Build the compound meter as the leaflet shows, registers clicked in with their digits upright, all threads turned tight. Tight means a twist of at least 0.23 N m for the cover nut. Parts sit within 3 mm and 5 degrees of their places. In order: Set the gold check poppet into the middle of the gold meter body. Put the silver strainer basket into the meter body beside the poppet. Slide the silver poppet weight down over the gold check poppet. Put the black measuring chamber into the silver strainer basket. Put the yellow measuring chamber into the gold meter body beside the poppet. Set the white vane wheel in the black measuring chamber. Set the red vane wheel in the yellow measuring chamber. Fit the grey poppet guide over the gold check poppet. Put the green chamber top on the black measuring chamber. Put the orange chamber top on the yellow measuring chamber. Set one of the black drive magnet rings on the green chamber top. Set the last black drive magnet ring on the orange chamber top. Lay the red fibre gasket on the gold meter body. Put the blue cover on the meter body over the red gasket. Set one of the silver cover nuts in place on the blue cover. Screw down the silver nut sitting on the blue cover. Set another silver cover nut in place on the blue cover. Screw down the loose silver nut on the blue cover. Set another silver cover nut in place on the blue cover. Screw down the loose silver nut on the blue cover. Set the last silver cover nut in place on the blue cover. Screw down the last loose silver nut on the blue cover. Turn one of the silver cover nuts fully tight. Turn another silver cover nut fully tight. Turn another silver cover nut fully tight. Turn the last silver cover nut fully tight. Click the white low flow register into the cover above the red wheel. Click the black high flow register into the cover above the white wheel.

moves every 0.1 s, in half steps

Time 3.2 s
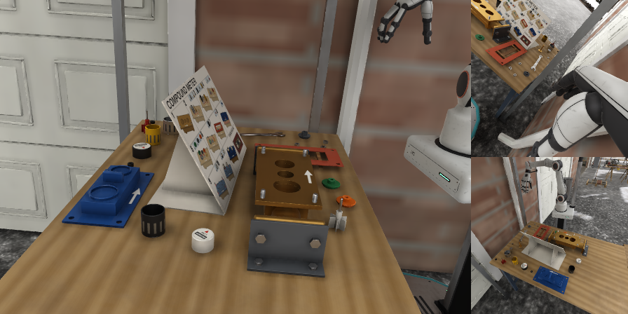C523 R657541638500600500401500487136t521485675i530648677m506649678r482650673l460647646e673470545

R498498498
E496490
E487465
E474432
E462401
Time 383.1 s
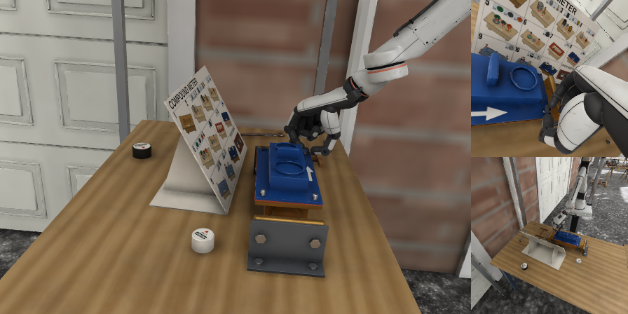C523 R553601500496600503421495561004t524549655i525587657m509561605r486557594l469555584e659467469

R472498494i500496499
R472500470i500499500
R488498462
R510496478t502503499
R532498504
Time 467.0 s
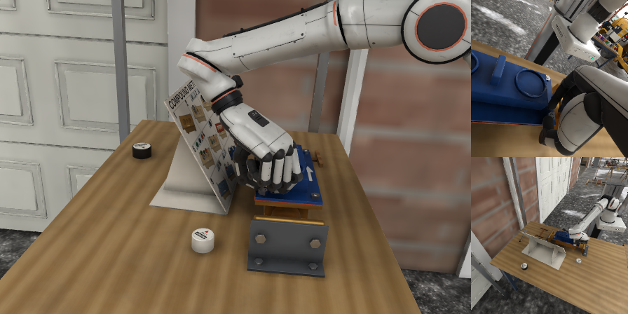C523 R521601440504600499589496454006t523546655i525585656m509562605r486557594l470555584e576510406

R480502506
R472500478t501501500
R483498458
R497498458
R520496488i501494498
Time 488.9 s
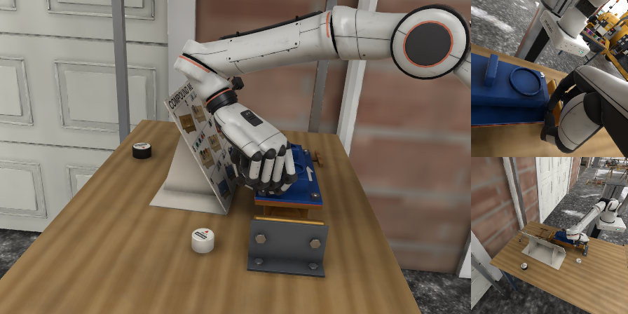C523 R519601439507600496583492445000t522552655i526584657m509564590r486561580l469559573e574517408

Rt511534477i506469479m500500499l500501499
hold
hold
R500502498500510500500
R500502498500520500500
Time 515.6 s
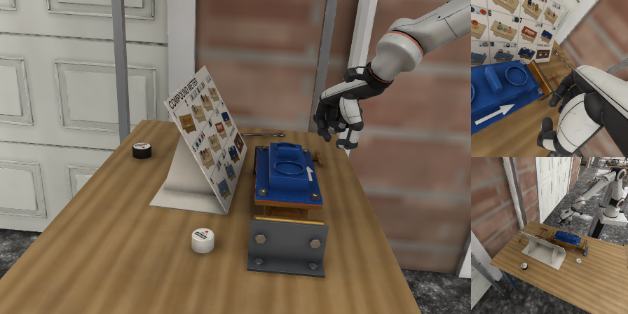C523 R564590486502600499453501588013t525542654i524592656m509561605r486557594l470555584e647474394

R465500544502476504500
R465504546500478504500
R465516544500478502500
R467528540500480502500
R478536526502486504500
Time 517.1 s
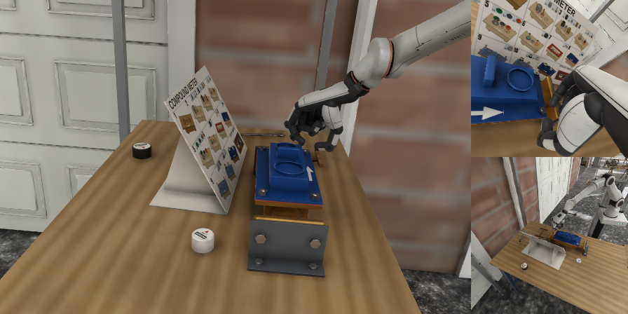C523 R554598500497600503418496557013t525542654i524592656m509561605r486557594l470555584e641487410

R494498502498464502500
R496498500498464502500
R496496500498464502500
R496498500498464502500
R498498500500462502500
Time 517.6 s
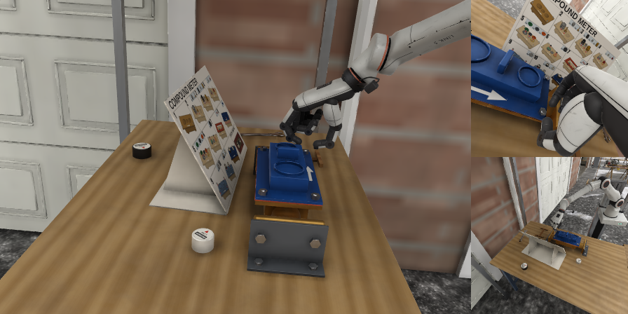C523 R552598501496600502403496525013t525542654i524592656m509561605r486557594l470555584e641493417

R498498498500462500500
R498498498498464500500
R496500500498466500500
R496500500498464500500
R498498498498470500500
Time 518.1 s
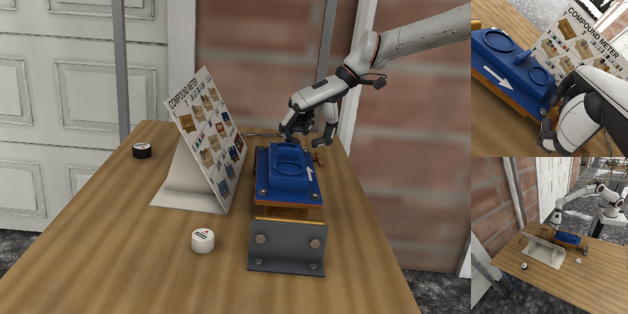C523 R551598501496600501401496491013t525542654i524592656m509561605r486557594l470555584e639504424

R500498498
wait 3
R502498498
hold
R502498496
hold
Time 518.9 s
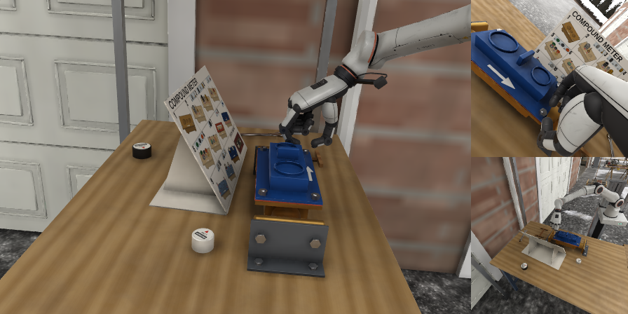C523 R551598500496600500401496488013t525542654i524592656m509561605r486557594l470555584e639507426

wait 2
R502498496
R502498492
R504498488
R506500486
R504504490
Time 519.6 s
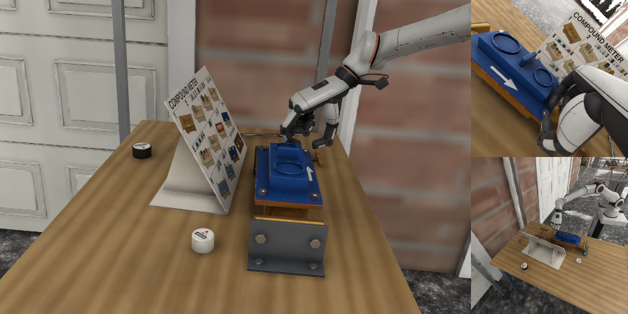C523 R551598499496600500401496488013t525542654i524592656m509561605r486557594l470555584e639504424

R502506494
R500508498
R502508498
R502508498
R502508498
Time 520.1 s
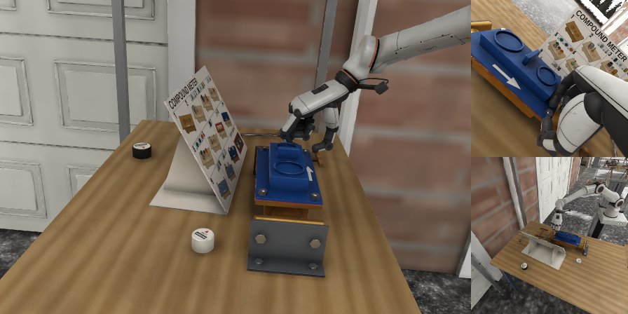C523 R551601498496600500401496488013t525542654i524592656m509561605r486557594l470555584e639505425

R502508498
R502508498
R502506498
R502496498
R502496498i500500501
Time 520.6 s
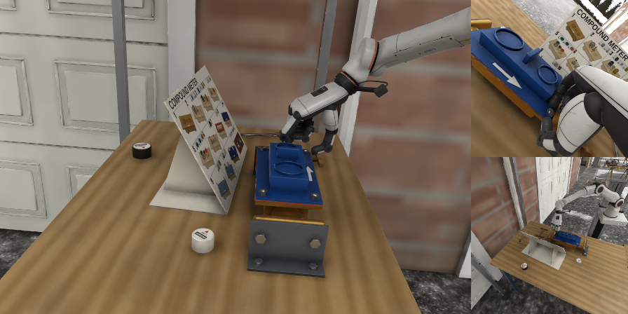C523 R551602498496600500401496488013t525542654i525591656m509561605r486557594l470555584e639505425

Ri500499501
hold
hold
hold
R502496500498498504500
R502494500498498508500
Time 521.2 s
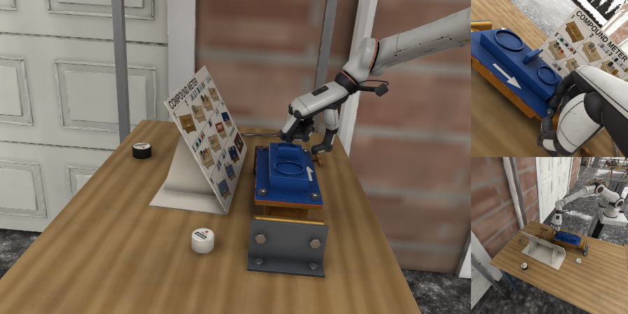C523 R551602498494600499401494487013t525542654i525591657m509561605r486557594l470555584e639506425

hold
hold
hold
Rt500502500i500497499
Rt500504500i501494499
Rt500504500i501495500
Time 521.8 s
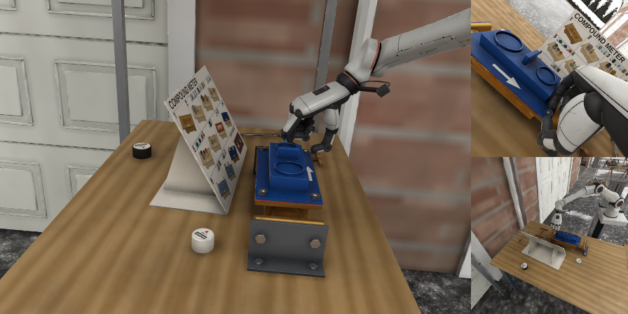C523 R551601498492600499401492487010t525544654i525589656m509561605r486557594l470555584e639506425

Rt500504500i501495500
Ri500495500
Rt500502500i500495500
Rt500503500i499500500
R504498500t500503500i500501499
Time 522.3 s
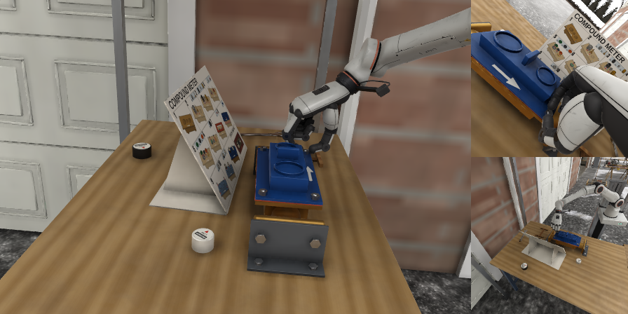C523 R551601498492600499401492487003t525549655i525584657m509561605r486557594l470555584e639506425

Rt500504500i500501499
Rt500504500m500500501
Rt500504500
Rt500499500
Rt500502498i500496498m500500498r500500498l500500499
Ri501495498m500500497l500501498
Rr500501497
Rt500503499m500500498l501500498
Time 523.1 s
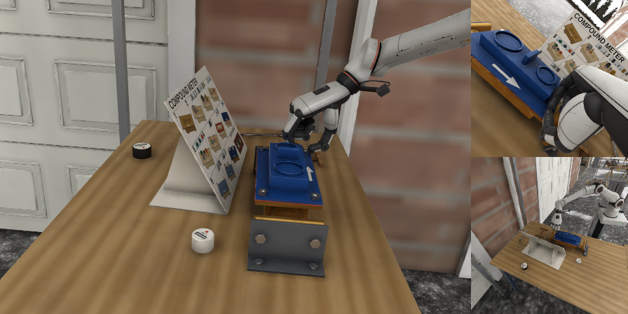C523 R551601499492600499401492487000t525552654i526585656m509562603r486557592l470556582e639506425

Rt500504498m500500498r500501498
Ri500495498r500500498
Rt501505498i501494498m500500498l500500499
Rt501506498
R502498498500502500500t501506497i501493497r500500499l500501499
R502500496t501507497i501492497m500500499
Rt501508496i501492496r500501499
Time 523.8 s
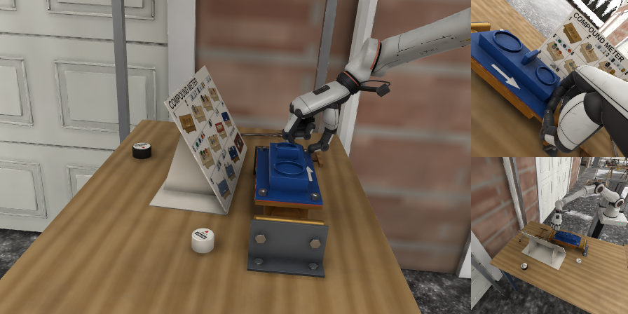C523 R551601498492600499401492488000t524552654i525584657m509562600r486558589l470556580e639505425

hold
R502500498500502502500t501509496i502490496m500500499r500500499l500500499
hold
R502500498500502500500t501510495i502489495r499500499
hold
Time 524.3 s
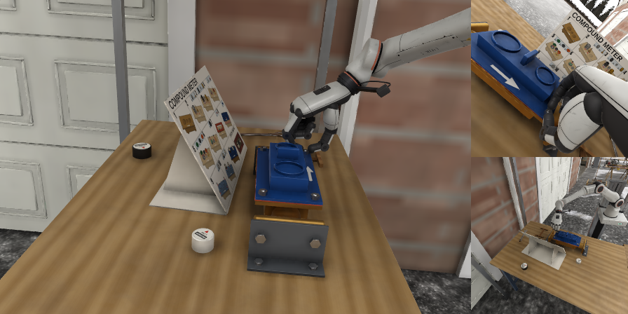C523 R551601499492600499401492490000t524552654i526584657m509562599r486558588l469557579e640505425

Rt502512495i502488494m500500499r500501499l501500499
hold
R502500498500502500500
Rt502513494i502487493m500501499r500500499
R502500496502502500500
Rt503514493i503485492
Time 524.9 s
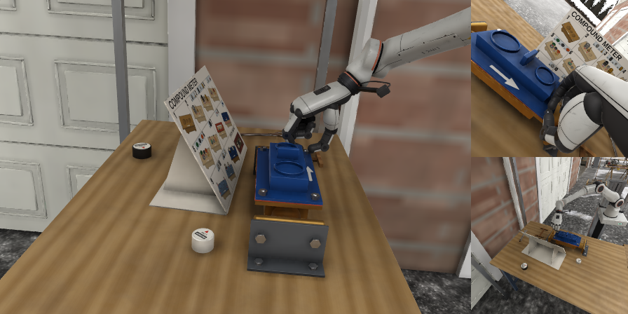C523 R551601498492600499401492491000t524552654i525584657m509563597r486558587l470557578e640504425

R502500498500502500500
Rt503515493i503484492m500500499r499501499l500501499
Rt503516492i503484491
hold
R502500498500502500500t503517491i503483490m500500499r500500499
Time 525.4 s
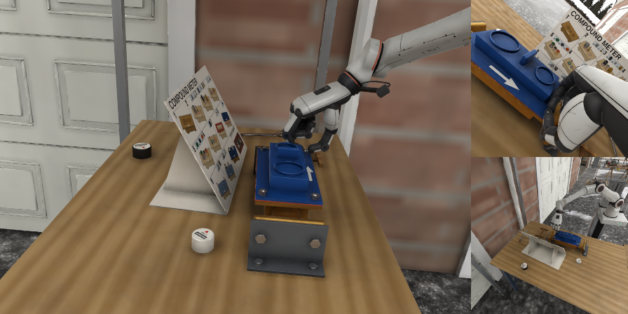C523 R551601498492600499401492492000t524552654i525584657m509563596r486559586l469558578e640504424

hold
Rt503518491i504482490m500500499r500500499l501500499
R502500498500502500500
Rt503519490i504481489m500500499r500500499
R502500496
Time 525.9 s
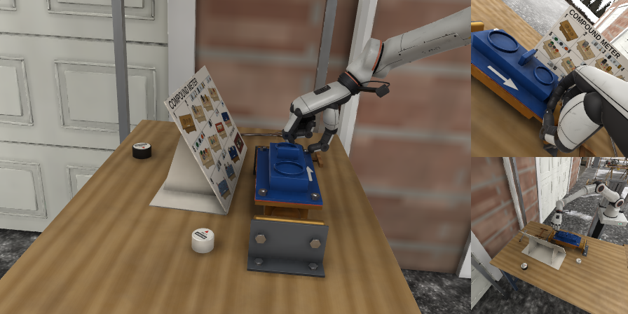C523 R551601499492600499401492494000t524553654i527585657m509563595r486559585l470558577e640503424

R502500496502502500500t503520489i502479488r500501499l500500499
hold
Rt504521488m500500499r500501499
R502500498500502500500t504522488i505478487
hold
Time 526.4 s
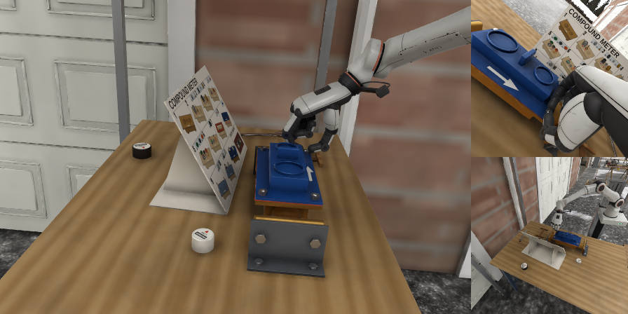C523 R551601498492600500400492495000t524552655i525585657m509563594r486560584l469558576e640502424

Rt504523487i505477486m500500499r500500499
hold
R502500498500502500500
Rt504524486i505475485r499500499l501501499
hold
R502500498500502500500t505525485i505474484m500501499
hold
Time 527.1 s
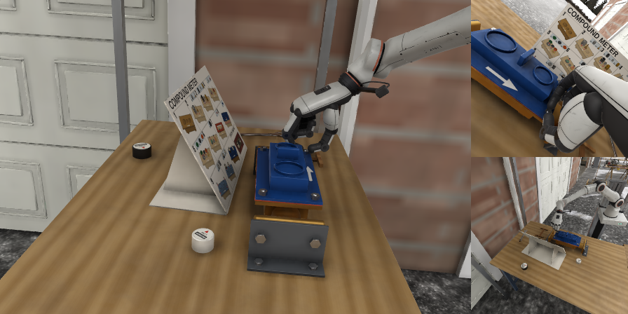C523 R551601499492600499400492497000t525553655i527584657m509563593r485559583l469558575e640502423

R502500496t504526484i504474483r500501499l500500499
hold
R502500496500502500500t505527484i505473483m500500499
hold
Rt506529483i506472482r500500499
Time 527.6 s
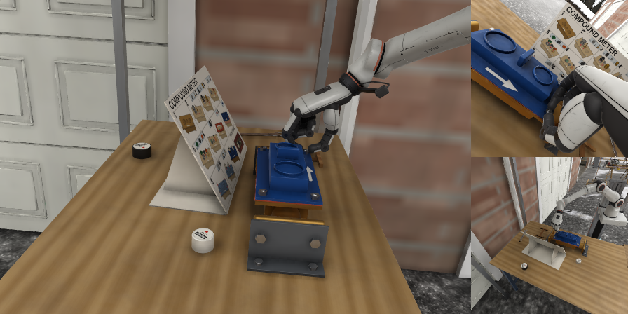C523 R551601498492600499400492498000t524552655i525585657m509564591r486560582l469558574e640501423

R502500498500502500500
R502500498502512500500t506530482i507471481m500500499
R502500498502520500500
R502500498500522500500t506531481i507470480r500501499l501501499
R502500498500524502500
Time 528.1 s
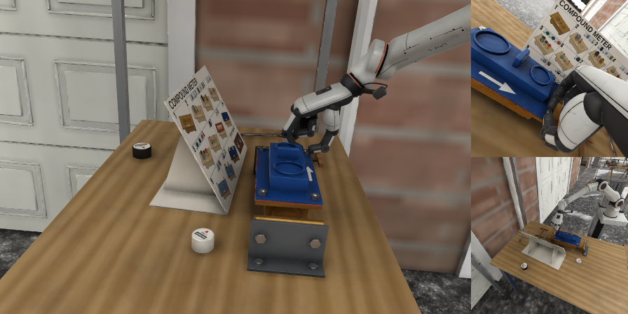C523 R551601498492600500401492510000t524552655i525585657m509564590r486560581l469559574e641498420

R502500498502524500500t506532480i507469479m500500499
R502500498502524500500
R502500498500522500500
R504500498500522500500
hold
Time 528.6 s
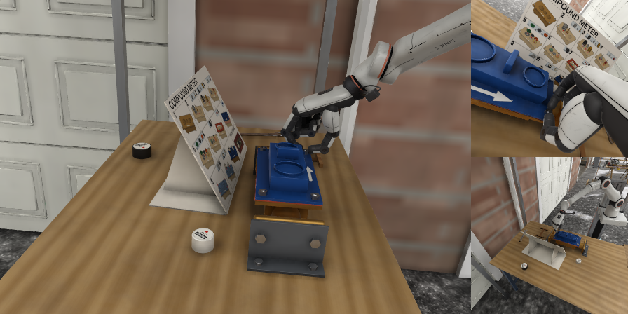C523 R551601498492600502405492531000t523553655i526585657m509563590r486561581l469559573e641492416

hold
Rt508532480i507468478r499501498l500500499
hold
R502500500500504500500
R502500500500512500500
R502500498502518500500
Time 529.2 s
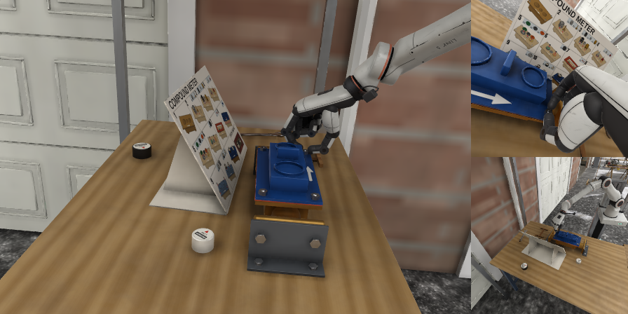C523 R551601498492600502407492536000t523553655i526585657m509563590r485561579l469559572e641491415

R502500498502522500500
R502500498500524500500
R502500498500524500500
R504500498502524500500
R504500498502524498500
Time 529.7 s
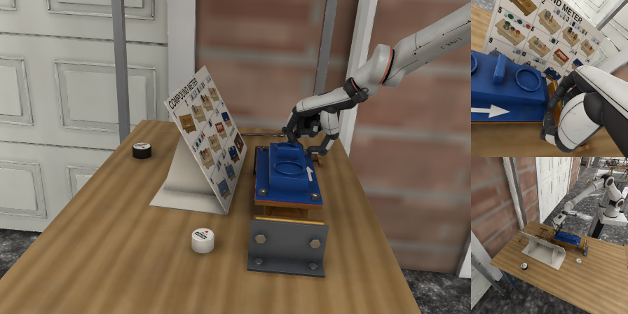C523 R551601498493600504416492554000t523553655i526585657m509563590r485561579l469559572e641488411

R504500498500524498500
R502500500500516500500
hold
R504500500
hold
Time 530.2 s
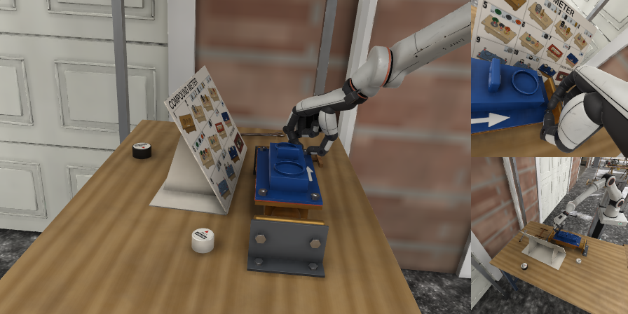C523 R551601498494600505423492563000t523553655i526585657m509563590r485561579l469559572e640487409

R504500500500504500500
R504500500500510500500
R504500500500516500500
R504500498500520500500
R504500498502520500500
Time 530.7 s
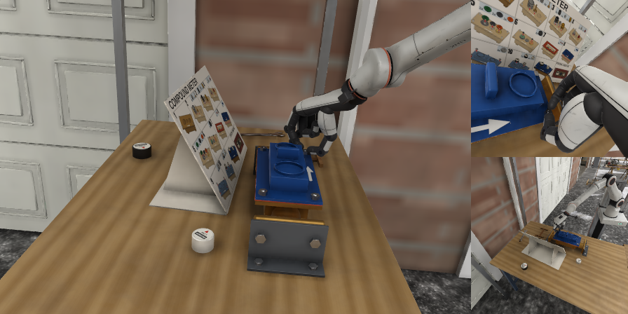C523 R551601498494600505428492569000t523553655i525585657m509563590r485561579l469559572e640486408

R504500500502514500500
R504500500
hold
hold
Rt505517491i503482490
R504498500t499500500i500499500
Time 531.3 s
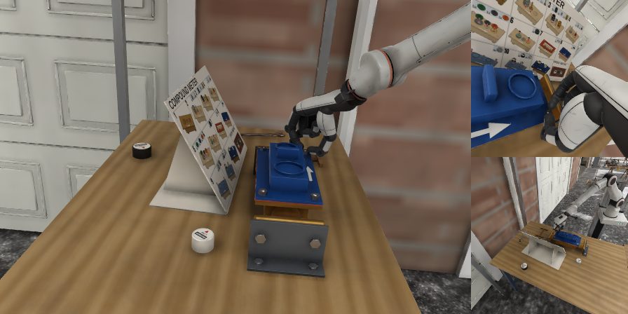C523 R551601498494600506432492573000t522553655i525585657m509563590r485561579l469559572e639486407

Rt500499500i500501500
R504496500t500498500i500502500
Rt500497500i500503500
R502494498t500496500i500504500
R502490498t501492500i500506500m500499506r500498505l501498505
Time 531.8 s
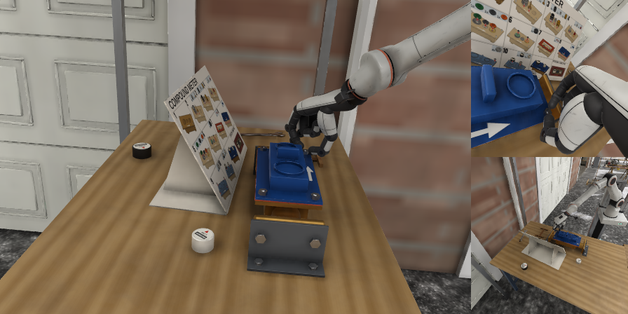C523 R552601498494600506433492574005t522549655i525588657m509563590r485561579l469559572e639485407

R502486500i499504500m500498510
R508484504496500498500i499502499m500498511r500497510l501497508
R514482508494500494500t501498500m499500509r500499506l500499505
R512486506m499500506r500501505l500500504
Rr500500503l501500502
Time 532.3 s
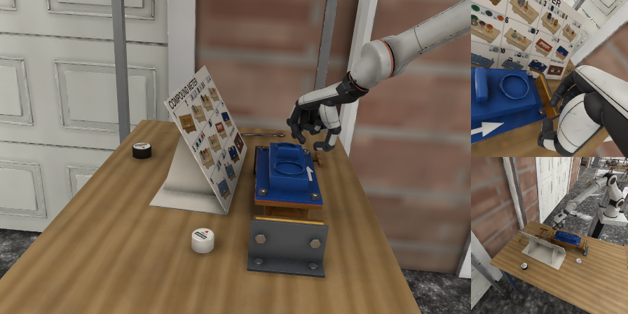C523 R554597499497600503433496574013t524542655i524592657m509561603r485559589l469556581e640485407

R502498498i500499500r500500503l501500502
Rm500501501l501500502
R502494498r500499502l501500502
R500476496498494498500
R498454492496486496500r500499501l501499501
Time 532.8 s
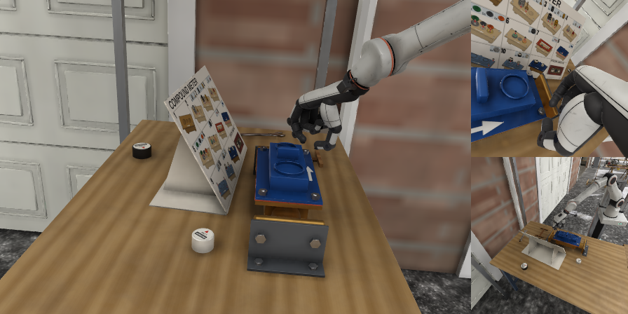C523 R554597499497600503432496573013t524542655i524592657m509562605r486558593l469556583e641484407

R492438482496478496500m500500501r500499501
R488434468496472496500
R483446454498468498500l500500501
R479460444498466500500
R475476436498466500500
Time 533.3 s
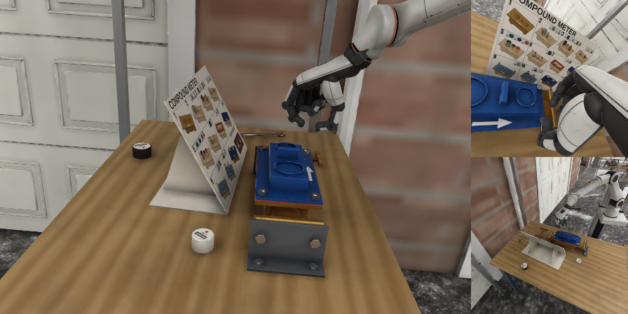C523 R550581490500600501415500552013t524542655i524592657m509561605r486557594l469555585e644480403

R473484434498466500500
R475494434498472500500
R477502440498476502500
R483512456498484502500
R490516472498490500500
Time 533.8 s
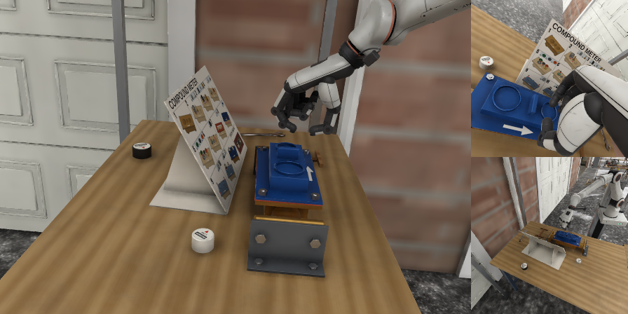C523 R543580475500600501405499530013t524542655i524592657m509561605r486557594l469556585e643478399

R498512484
hold
R502498498498500502500
R502498500
hold
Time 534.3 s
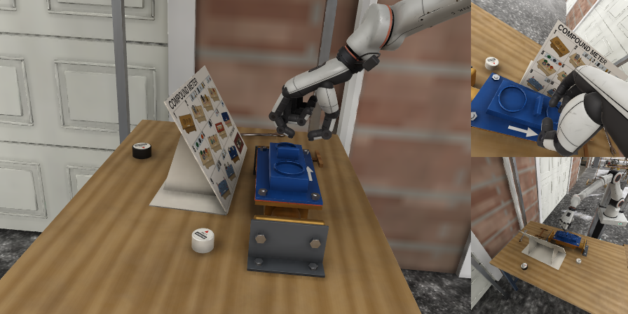C523 R542582473500600500404500528013t524542655i524592657m509561605r486557594l469556585e642479400

hold
hold
B500497500
B498490500
B496478500
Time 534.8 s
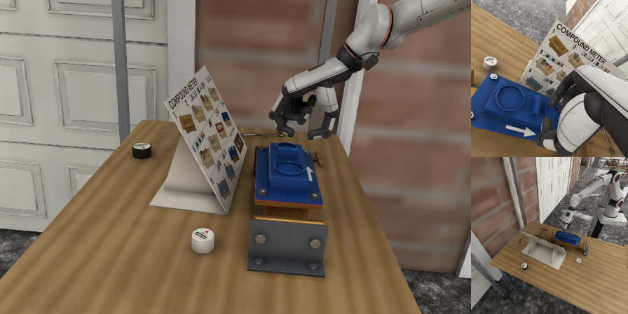C523 R542582475500600500404500528013t524542655i524592657m509561605r486557594l469556585e642479401

B495466500
B494457500
B492449500
B491443500
B490438500
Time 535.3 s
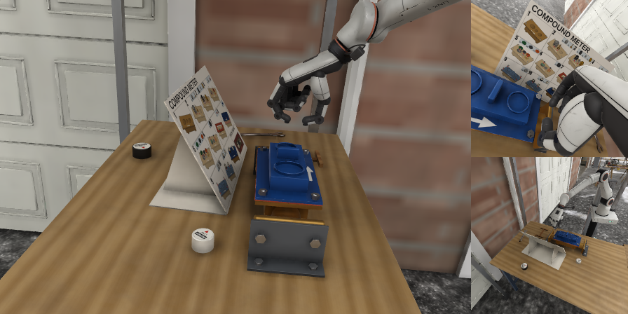C523 R543582503500600500404500528013t524542655i524592657m509561605r486557594l469556585e643479426

B490436500
B490436500
B491439499
B492443500
B492449500
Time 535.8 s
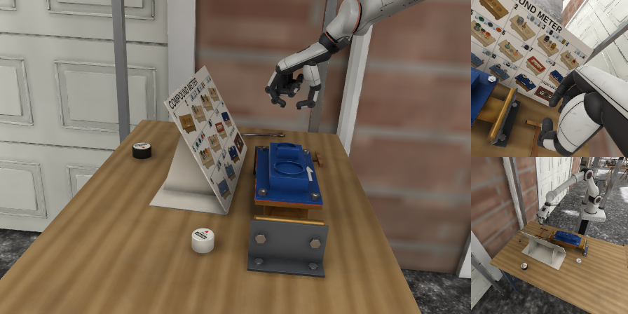C523 R543582537500600499404500528013t524542655i524592657m509561605r486557594l469556585e643479461

B493457500
B495466500
B497476500
B498488500
hold
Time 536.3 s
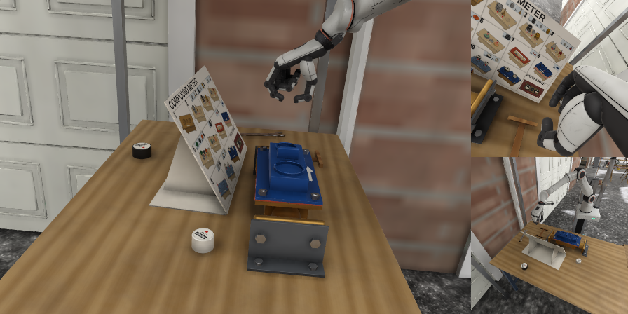C523 R544582551500600499404500528013t524542655i524592657m509561605r486557594l469556585e644479477

hold
hold
hold
hold
hold
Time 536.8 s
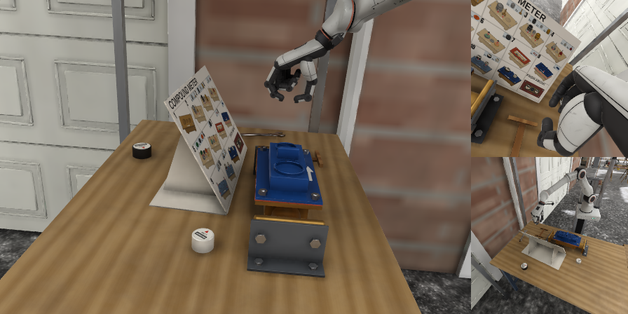C523 R544582551500600500404500528013t524542655i524592657m509561605r486557594l469556585e644479477

hold
R494488478500492500500
R483478458502484500500
R475480440502474500500
R473490430500468500500
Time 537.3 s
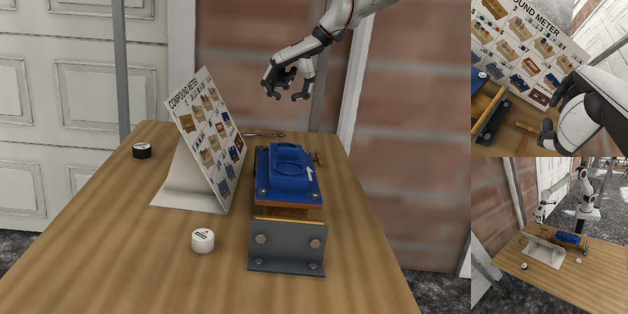C523 R539579541500600501401500513013t524542655i524592657m509561605r486557594l469556585e643478475

R471498432498466500500
R473500436498464500500
R475502440498464500500
R477502442498464500500
R477504442498464500500
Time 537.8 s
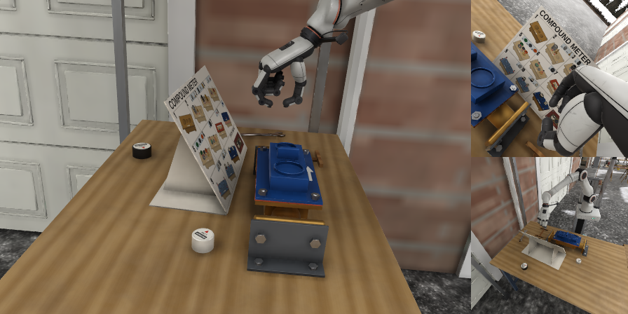C523 R532580525500600501402500480013t524542655i524592657m509561605r486557594l469556585e639480473

R477508444498464500500
R477512444498464500500
R477516444498464500500
R477526444498464500500
R477536446498466500500
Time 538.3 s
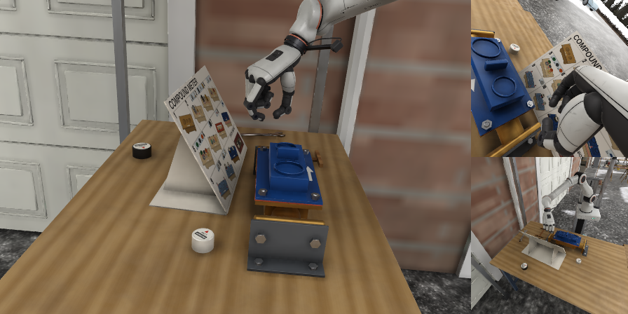C523 R525585510500600501415501448013t524542655i524592657m509561605r486557594l469556585e631486474

R481548456498468500500
R488552466498474502500
R496548482500482502500
R500534492500490500500
R502516498
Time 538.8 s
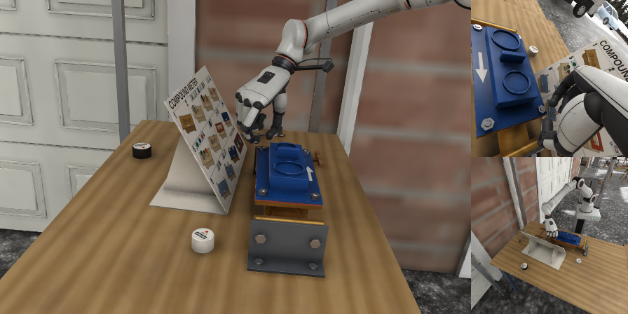C523 R522597504500600500426501433013t524542655i524592657m509561605r486557594l469556585e623494476

hold
hold
R502498498
hold
R502498498498494502500
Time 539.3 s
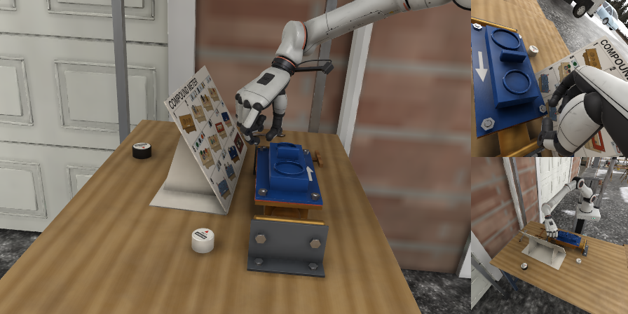C523 R522598503500600500426500432013t524542655i524592657m509561605r486557594l469556585e623495476

R502498500494484506500
R502498500494478506500
R500498498496476502500
R500498496498482500500
R502500496500492500500
